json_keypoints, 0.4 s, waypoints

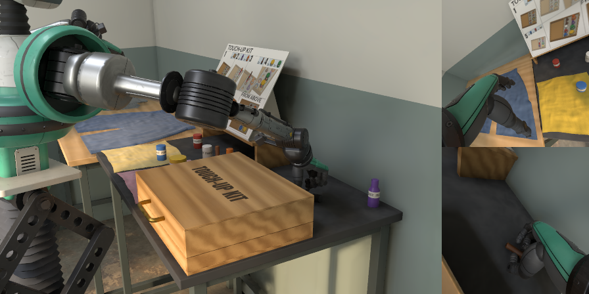R 528 -466 12, 1 0 -100, 100 6 1, 13, tips 17 27 106, 17 67 107, 6 44 74, -10 40 66, -21 39 60. L 479 287 283, 0 0 -100, -100 1 0, 96, tips 15 12 123, 21 -106 124, 4 -106 125, -13 -107 122, -28 -104 102. Base. Camera -412 -1020 509, 70 64 -31, 66 -75 -3
{"right": {"points": [526.5, -466.3, 131.8, 511.1, -466.8, 11.6, 544.4, -464.7, 12.0], "thumb": [16.9, 26.7, 106.0], "index": [17.5, 66.6, 107.4], "middle": [6.3, 43.6, 74.3], "ring": [-9.7, 40.1, 65.6], "little": [-21.5, 39.1, 60.0]}, "left": {"points": [478.8, 287.1, 403.4, 420.9, 287.6, 283.4, 536.9, 286.4, 283.5], "thumb": [15.1, 12.0, 123.1], "index": [21.1, -105.6, 124.2], "middle": [4.0, -106.2, 125.3], "ring": [-12.6, -106.9, 121.5], "little": [-28.1, -104.4, 102.2]}, "base": [0.0, 0.0, 0.000]}

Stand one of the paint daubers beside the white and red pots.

{"right": {"points": [527.6, -466.3, 112.6, 510.9, -466.7, -7.4, 543.9, -464.7, -7.4], "thumb": [17.0, 26.5, 106.1], "index": [16.7, 66.7, 107.6], "middle": [6.0, 43.7, 73.5], "ring": [-9.7, 40.1, 65.5], "little": [-21.4, 39.1, 59.3]}, "left": {"points": [478.9, 287.1, 403.3, 421.0, 287.6, 283.3, 536.9, 286.5, 283.4]}, "base": [0.0, -0.1, 0.000]}
